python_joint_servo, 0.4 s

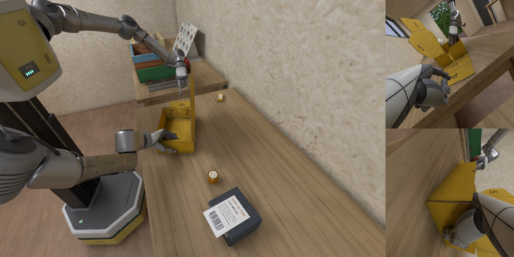R joints 61 51 -110 97 -42 -26 65, 608 -125 29, 71 -7 -70, 7 100 -3, 3, tips 17 43 133, 25 62 134, 6 62 134, -11 63 131. L joints 51 61 -96 54 -5 58 54, 617 382 29, 5 -26 -97, -19 95 -26, 0, tips 27 -85 102, 31 -119 131, 6 -43 70, -11 -41 63. Torso joints 823. Base. Camera 718 -643 614, -4 74 -67, 100 0 -6
right.servo_j([1.067, 0.893, -1.921, 1.697, -0.726, -0.456, 1.134])
right.gripper.move(0.003)
right.move_thumb(0.017, 0.043, 0.133)
right.move_index(0.025, 0.062, 0.134)
right.move_middle(0.006, 0.062, 0.134)
right.move_ring(-0.011, 0.063, 0.131)
left.servo_j([0.885, 1.057, -1.679, 0.944, -0.089, 1.015, 0.949])
left.gripper.move(0.000)
left.move_thumb(0.027, -0.085, 0.102)
left.move_index(0.031, -0.119, 0.131)
left.move_middle(0.006, -0.043, 0.070)
left.move_ring(-0.011, -0.041, 0.063)
torso.move(0.823)
base.move(0.000, 0.000, 0.000)

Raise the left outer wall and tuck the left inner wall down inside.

right.servo_j([1.010, 0.897, -1.862, 1.671, -0.809, -0.442, 1.167])
right.gripper.move(0.000)
right.move_thumb(0.023, 0.076, 0.116)
right.move_index(0.022, 0.047, 0.127)
right.move_middle(0.006, 0.051, 0.129)
right.move_ring(-0.011, 0.058, 0.129)
left.servo_j([0.876, 1.046, -1.676, 0.930, -0.082, 1.013, 0.946])
left.move_thumb(0.028, -0.085, 0.101)
left.move_middle(0.006, -0.043, 0.069)
